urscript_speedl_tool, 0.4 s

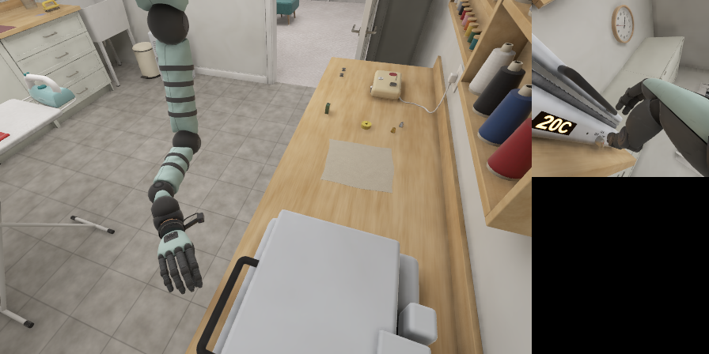R -184 608 258, 37 50 -78, 25 -86 -44, 44, tips 15 18 124, 23 77 125, 5 76 125, -13 77 122, -34 77 109. Base. Camera 1592, -3 72 69, 100 4 0

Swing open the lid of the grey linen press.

speedl(in_tool([0.027, 0.081, 0.009, -0.28, 0.29, -0.52]), a=5)
rq_move(140)
set_thumb([0.000, 0.000, 0.000])
set_index([0.000, 0.000, 0.000])
set_middle([0.000, 0.000, 0.000])
set_ring([0.000, 0.000, 0.000])
set_little([0.000, 0.000, 0.000])
set_base([0.000, 0.000, 0.000])
